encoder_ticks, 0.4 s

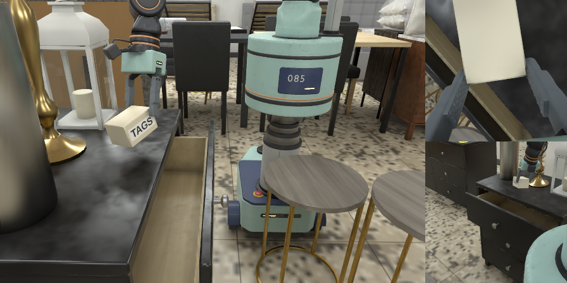R joints 37 56 -10 83 40 29 -43, 568 -450 802, 33 -6 -94, -50 -86 -12, 59. Torso joints 115. Camera 1183 -286 1023, -91 -1 -42, -2 100 1
2468,2689,1934,2994,2499,2381,1556,59,115

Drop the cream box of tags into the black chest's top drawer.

2327,2689,1809,2981,2489,2524,1878,56,115
